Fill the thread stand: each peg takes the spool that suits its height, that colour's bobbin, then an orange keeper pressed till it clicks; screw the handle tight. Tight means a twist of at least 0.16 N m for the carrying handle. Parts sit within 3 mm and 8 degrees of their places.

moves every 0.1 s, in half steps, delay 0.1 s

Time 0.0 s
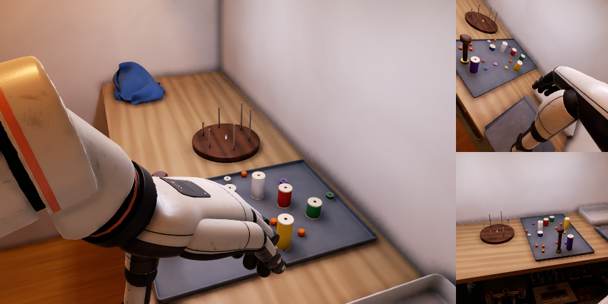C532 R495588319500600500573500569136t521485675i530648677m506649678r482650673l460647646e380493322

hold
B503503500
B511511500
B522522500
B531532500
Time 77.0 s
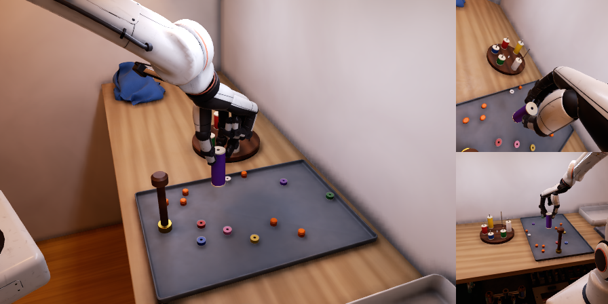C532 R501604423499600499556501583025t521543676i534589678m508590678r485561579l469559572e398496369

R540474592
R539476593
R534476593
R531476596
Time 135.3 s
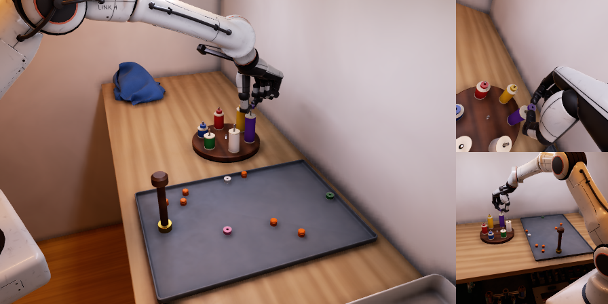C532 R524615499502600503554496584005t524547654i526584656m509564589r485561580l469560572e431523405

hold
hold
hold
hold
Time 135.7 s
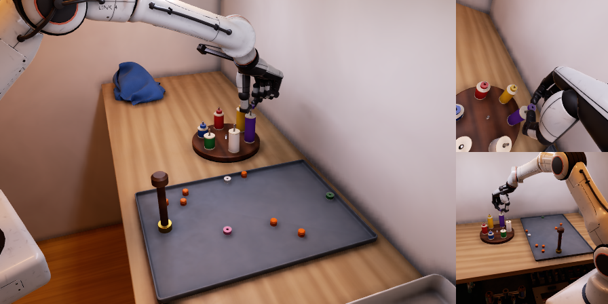C532 R524615499502600503554496584005t524547654i526584656m509564589r485561580l469560572e431523405

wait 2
R498498496
hold
R499502497
R499506497
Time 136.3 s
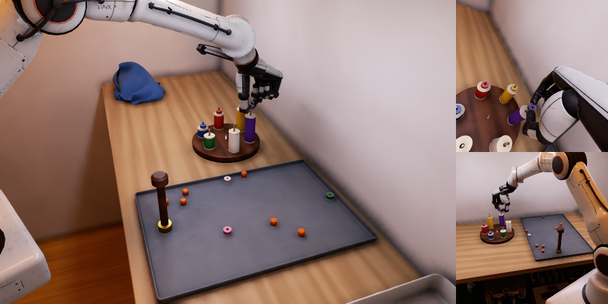C532 R524615499502600503554496584005t524547654i526584656m509564589r485561580l469560572e431523405

R499510497
R498512499
R498508499
R498508499
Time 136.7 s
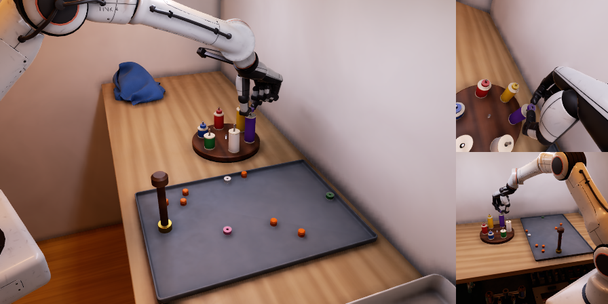C532 R524618499502600503554496584005t524547654i526584656m509564589r485561580l469560572e432524405

R501508498
R501510498
R499508497
R498508499
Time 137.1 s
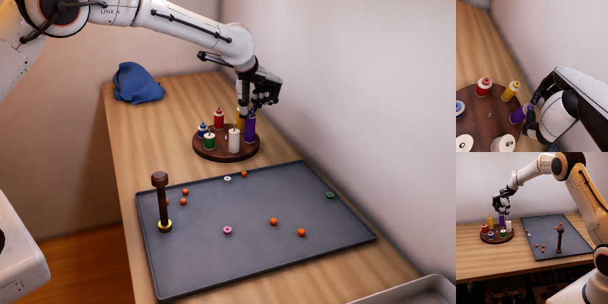C532 R524620499502600503554496584005t524547654i526583656m509564589r485561580l469560572e432524405

R498504499
hold
hold
R498498499
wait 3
Rt501504499i500497499
R499500497t500501500i500499500
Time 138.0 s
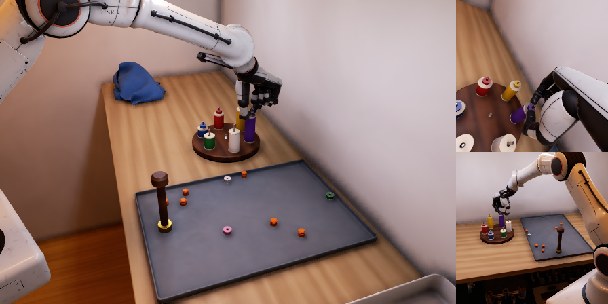C532 R524621499502600503554496584005t524547654i526583656m509564589r485561580l469560572e432524406

R501502498t500499500i500501500
Rt500498500i500501500
Rt500498500i500502500
Rt500497500i500503500
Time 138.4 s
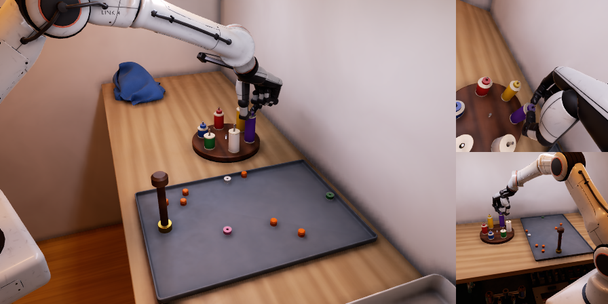C532 R524621499502600503554496584008t524545654i526584656m509564589r485561580l469560572e432525406

Rt500496500i499505500r501500500l499500500
Rt500496500i499505500
Rt500496501
Ri500501500
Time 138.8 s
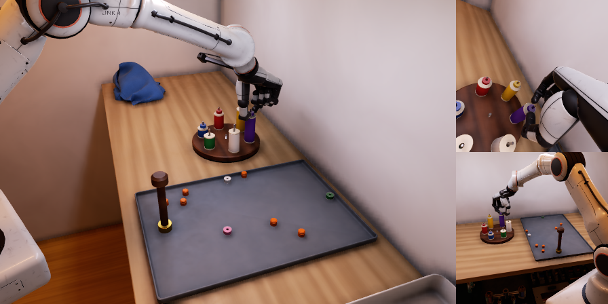C532 R524621499502600503554496584013t524542653i525589656m509564589r486561580l467560572e432525406

R498494496i500499500r499500500l501500500
R499474497500502500500
R505454491500506500500
R520454472502516501500t501502500i500501500m500498507r500499502l501499502
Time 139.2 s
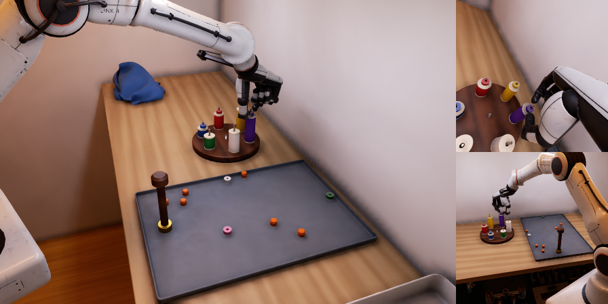C532 R524618499502600503555496583015t524540655i525589656m509564589r486561580l468560572e432524405

R534472453504528505500t501503500i500501501m500497510r500497509l502496505
R538490450506534506500m500498512r500498506l502497509
R535500455504534505500i500501501m500500509r500499504l501499505
R528504458504534505500m499501506r500498505l500500502
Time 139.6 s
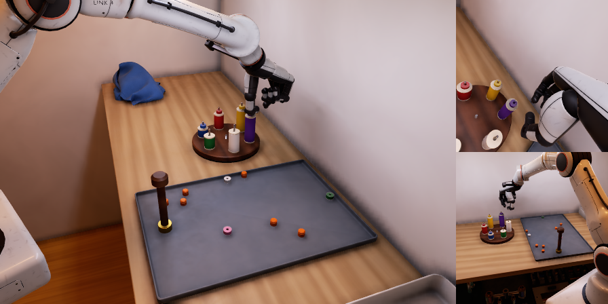C532 R531613490499600507572496570012t525543655i525590657m509561600r486558587l470556579e431521401

R525504464505534503500l500500502
R525506464503536502500m500500502r500498505
R524508465503536502500r500500503l501500502
R524508465503536502500l501500502
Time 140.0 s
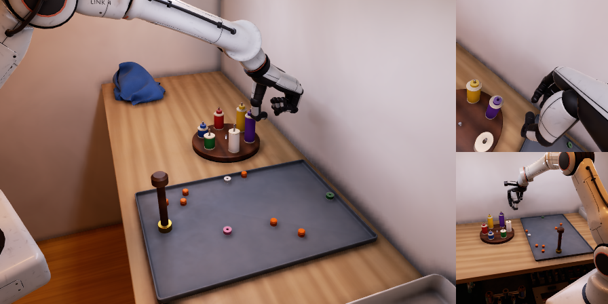C532 R537614482498599511587496548012t525543655i525591657m509562605r486556592l469556582e431519399

R521510466505536503500r500501502
R521508468506534501500l500499502
R520508470504534500500
R520508470504534500500
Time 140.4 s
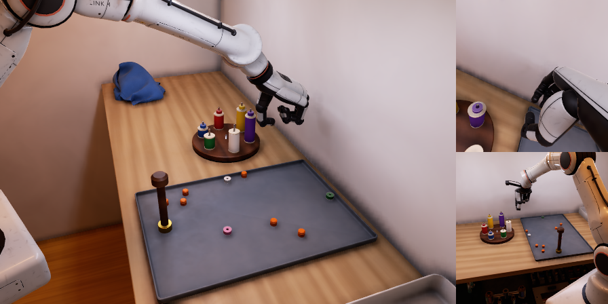C532 R542617475499599517597497523012t525543655i525591657m509562605r486557594l469556584e431519398

R520510470505534498500
R520510470505536498500
R517510470505536498500
R517510470504536498500
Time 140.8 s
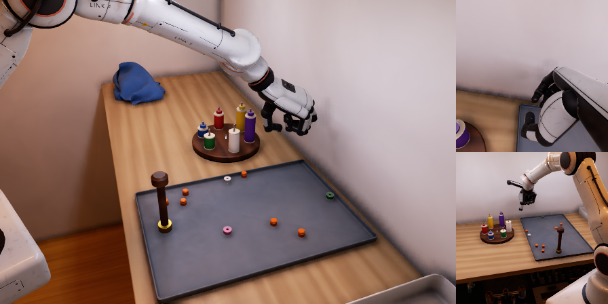C532 R547619469504598522600497496012t525543655i525591657m509562605r486557594l469555584e431519398

R516512472504534498500
R518512473505534498500
R519512471505536498500
R519510471504536498500
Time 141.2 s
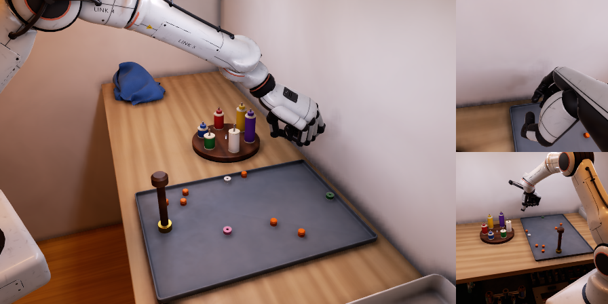C532 R552621463511596525595497470012t525543655i525591657m509562605r486557594l469555584e432520399

R517512470505536496500
R517514470505536496500
R517514470505536496500
R518512473503534495500
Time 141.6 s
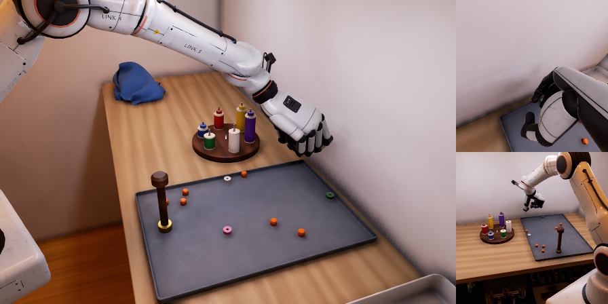C532 R556624456519595525584497445012t525543655i525591657m509562605r486557594l469555584e434523401

R519514471503534495500
R520516470503536495500
R521518468503536495500
R521520466503536495500
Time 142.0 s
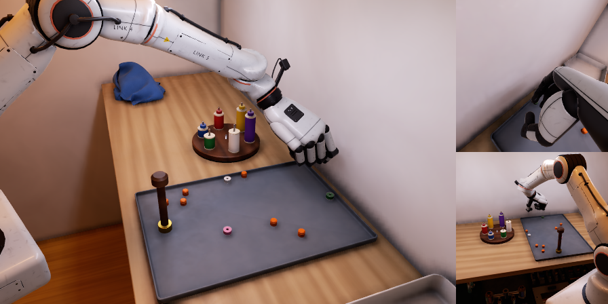C532 R561627449529593522567497425012t525543655i525591657m509562605r486557594l469555584e438528403

R524522465504536493500
R526528462504536493500
R528532458501534494500
R530540459501530494500
